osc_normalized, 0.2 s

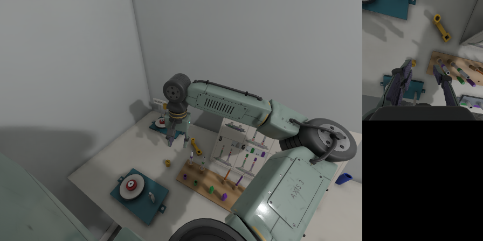R 518 213 945, -1 1 -100, 21 -98 -1, 51. Base. Camera 230 41 1345, 67 37 -64, 48 -88 0

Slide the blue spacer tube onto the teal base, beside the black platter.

[0.162, -0.246, 0.038, 0.000, -0.001, -0.006, 0.15, 0.000, 0.000, 0.000]
